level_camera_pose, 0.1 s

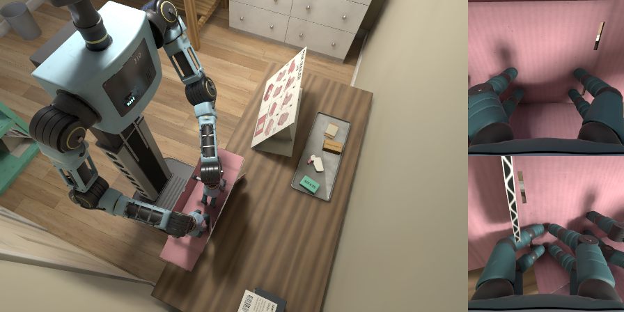R -125 1090 266, 23 95 23, 38 -31 87, 5, tips 19 -10 131, 19 11 131, -19 12 132, -19 -10 131. L -76 1096 390, 1 100 -1, 41 0 91, 79, tips 18 47 131, 19 -48 131, -19 -44 131, -19 45 131. Base. Camera 1113, 0 89 46, 100 0 0
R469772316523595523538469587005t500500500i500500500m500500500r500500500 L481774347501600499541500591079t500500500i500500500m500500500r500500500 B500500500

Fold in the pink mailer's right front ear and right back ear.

R461772303520590539536457583006t500499500m500501500 L481777348500600500541500591064t500498500i500503501m500499501r500500501
